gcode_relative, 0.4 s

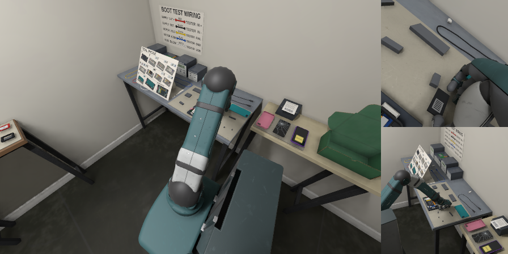R 152 -600 851, 15 -2 -99, -8 -100 1, 29, tips 15 17 107, 16 78 108, 6 44 74. Base. Head -59 50. Camera -21 107 1540, 33 -55 -77, -86 -51 0

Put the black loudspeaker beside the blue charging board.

G91 G1 X0.0 Y0.0 Z0.0 A0.0 B0.0 C0.0 S21.1
M100 (thumb) 1.4 6.4 -0.4
M100 (index) 1.1 -3.9 0.0
